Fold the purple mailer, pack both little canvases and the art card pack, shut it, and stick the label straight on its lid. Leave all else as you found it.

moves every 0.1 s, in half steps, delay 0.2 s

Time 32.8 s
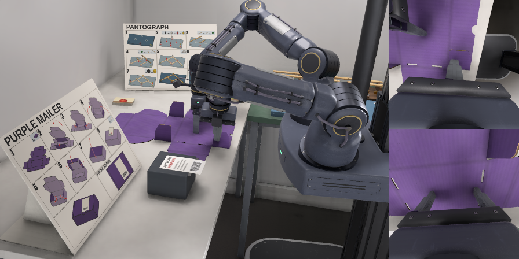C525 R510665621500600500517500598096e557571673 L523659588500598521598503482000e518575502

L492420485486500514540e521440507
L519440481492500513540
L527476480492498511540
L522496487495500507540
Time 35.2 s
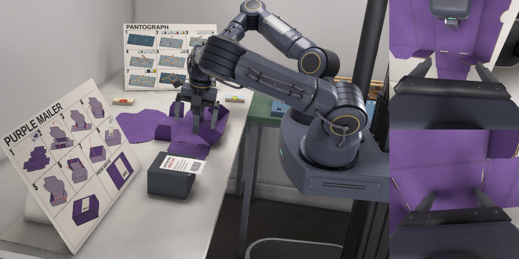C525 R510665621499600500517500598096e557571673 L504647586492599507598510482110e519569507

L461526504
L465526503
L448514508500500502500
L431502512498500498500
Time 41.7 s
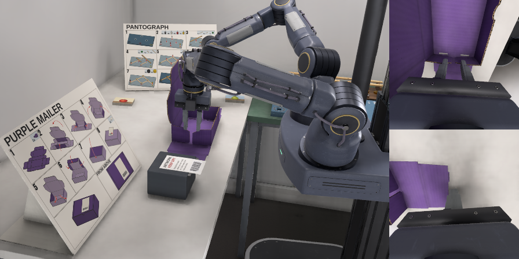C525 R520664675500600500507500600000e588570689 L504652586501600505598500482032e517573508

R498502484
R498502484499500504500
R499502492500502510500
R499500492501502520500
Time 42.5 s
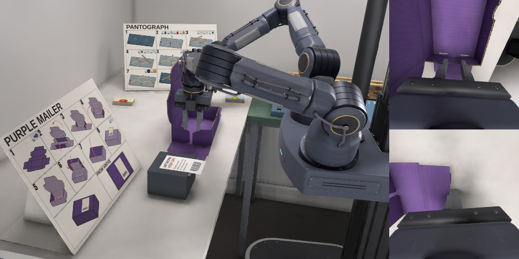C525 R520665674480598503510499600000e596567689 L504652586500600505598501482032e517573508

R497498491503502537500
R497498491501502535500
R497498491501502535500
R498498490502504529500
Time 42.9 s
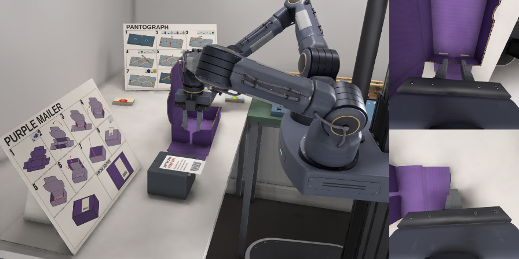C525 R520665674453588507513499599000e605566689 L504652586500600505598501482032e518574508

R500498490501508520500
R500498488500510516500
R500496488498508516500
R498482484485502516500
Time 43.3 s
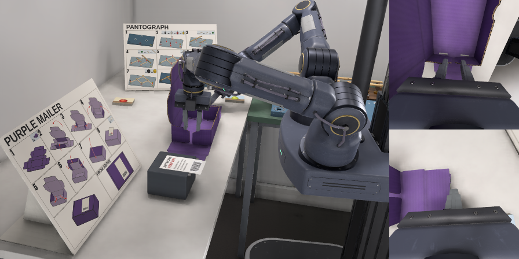C525 R520664674442581512519499598000e614575693 L504652586501600505598500482032e518574508

R497468479470498514500
R496464473462494510500
R497468469462494508500
R492474460464496509500
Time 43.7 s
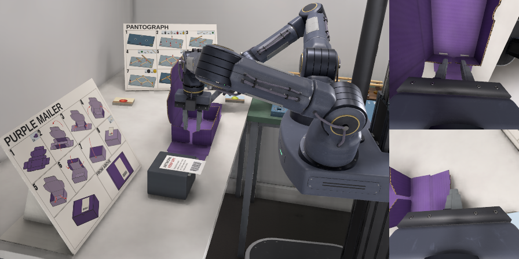C525 R519660672435576499519517597000e619570691 L504652586500600505598501482032e518574508

R486482455471500508500
R483486451479500507500
R483486455487498504540
R482474457496498499540e518526515
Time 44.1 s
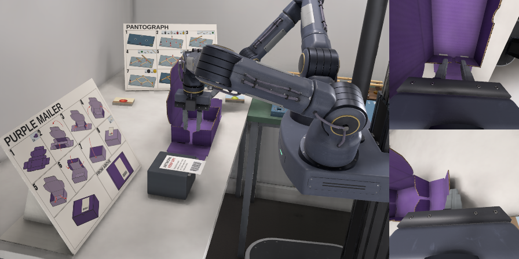C525 R517655663431570483517539591000e609556684 L504652586500600506598500482032e518574508

R479458454507498497540
R479454454515500496540
R476460458525500498540
R476470458529500496535 L503522494
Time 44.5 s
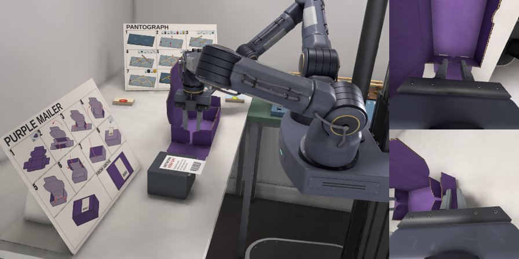C525 R513648654433573487517532593035e613562687 L504652586500600506598501483032e518573508

R478478456531500497500
R480488457531500497500
R482496457529500496500
R485506453525500496500
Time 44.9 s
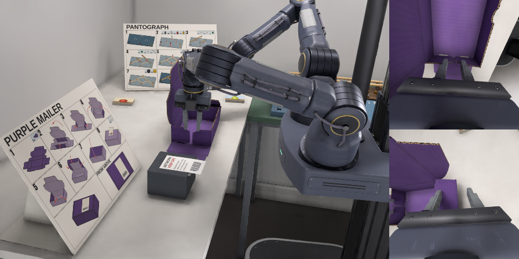C525 R509644647435576501517513598062e602565689 L504652586500600506598501483032e518573508

R491514454516500498500
R493526463508500499500
R496534473504500499495
R498534486
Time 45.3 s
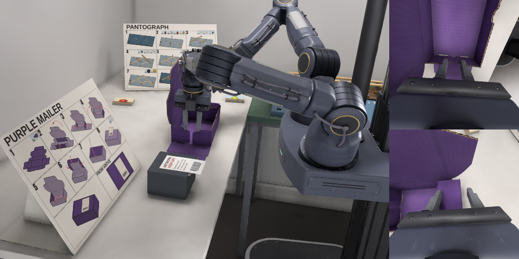C525 R507647638436576511517501598063e587570688 L504652586501600506598500483032e517573508

R501530494500500500490
R502528498
R502526502500500500485
R505534509
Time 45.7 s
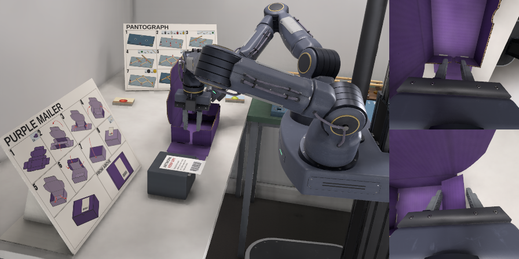C525 R506653635435576510517501599054e582577689 L504652586500600506598501483032e517573508

R502534510503502496491
R502524510
R502516510502500498493 L503520494
R503512509 L503506494
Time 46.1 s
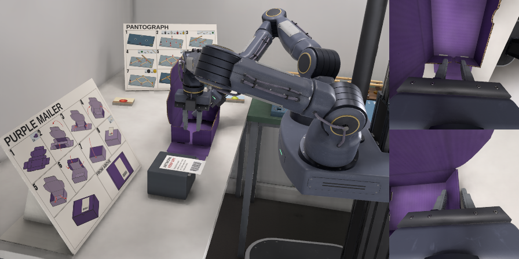C525 R507659637436576511518500598036e582582690 L504652586501600506598500483031e518573508

R502510510500502500495 L503492494
R502508512 L505490497
R500502510502500502500
hold
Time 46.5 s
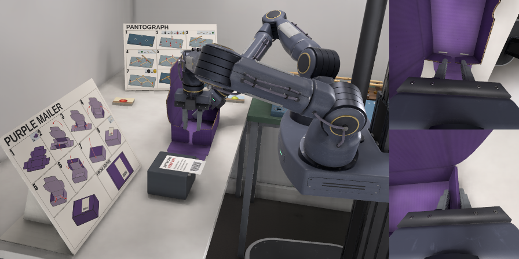C525 R507661639437576511518501598025e583583691 L505651586501600505598500483033e518573508

L500498500
R500502502500500502490
R500502502500500502490
R500502500500500502490
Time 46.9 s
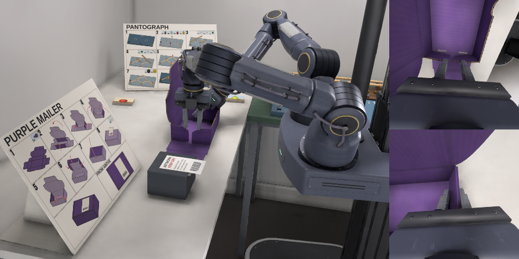C525 R507661639436576512518500598019e584583691 L505650586501600505598500483033e518572508

hold
R500502498502500502500
R501500496
R501498496502500502496
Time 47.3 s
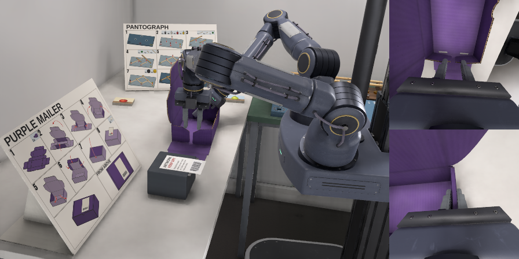C525 R507661640436576511517500598013e584583691 L505650586501600505598500483033e518572508

R501506496
R500514498
R500522498
R500530498
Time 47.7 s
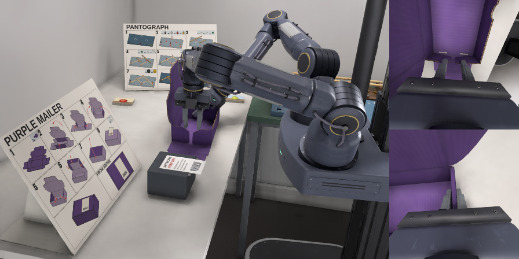C525 R507661640435575511517500599011e584583691 L505650586501600505598500483033e518572508

R501536496
R501536496
R498534498
R498530498
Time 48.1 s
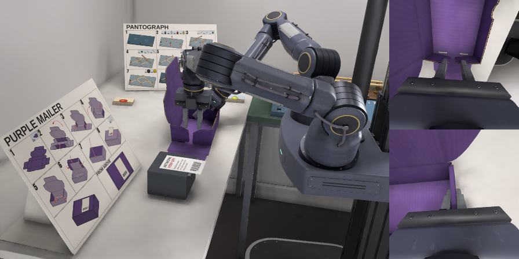C525 R507662640437577512517499598010e583584691 L505650586501600505598500483033e518572508

R498520498
R497508495
R497506495
hold
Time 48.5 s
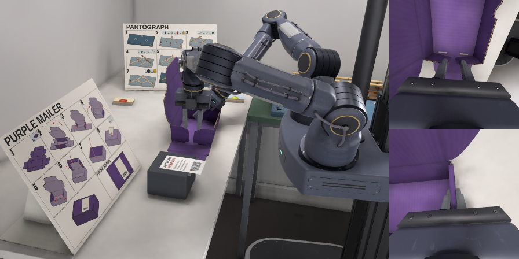C525 R507663640439578511518500598010e583583691 L505650586501600505598500483033e518573508

hold
hold
hold
hold
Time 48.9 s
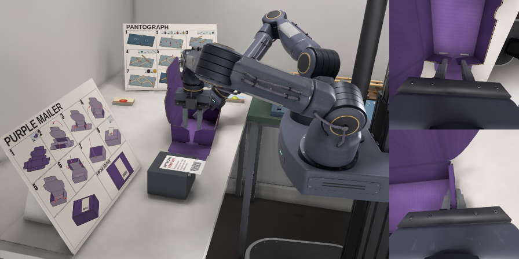C525 R507663639438578511517500599010e583583691 L505650586501600505598500483033e518572508

hold
R498514500
R498522500
R498528500
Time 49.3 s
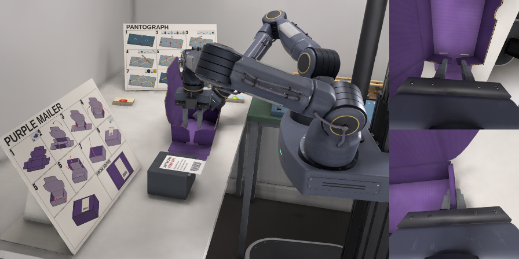C525 R507663639438578511517500599010e583583691 L505650586501600505598500483033e518572508

R498532500501502508500 L500500498
R498534500
R498532500
R498520500
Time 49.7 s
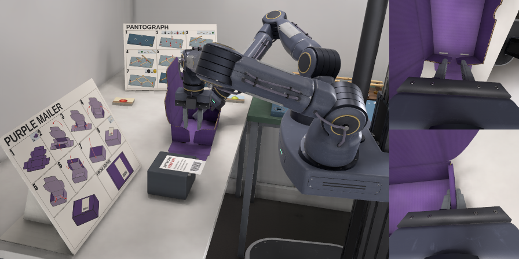C525 R507663639438578511517500599010e583583691 L505650586501600505598500483033e518572508

R498508500
R498504500
hold
hold
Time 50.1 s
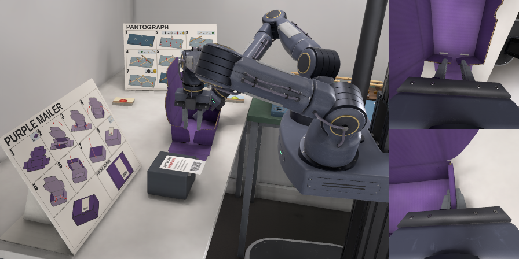C525 R507663639439578511517500598010e583583691 L504650586501600505598500483033e518573508

R496506499
hold
L502508498
L502516498
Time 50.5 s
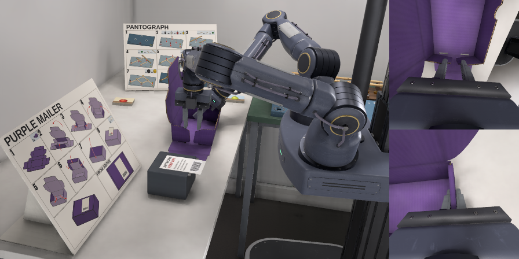C525 R507663639438578511517500599010e583583691 L505650586501600505598500483033e518572508

R496510501 L502520498
R498514500 L500520498
R498520500 L500520498
R498526500
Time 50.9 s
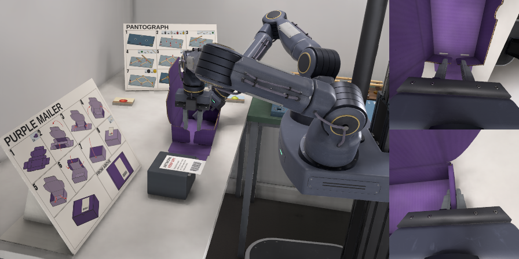C525 R507663639438578511517500599010e583583691 L505651586501600505598500483032e518573508

R498528500
R498530500
R498530500
R498528502
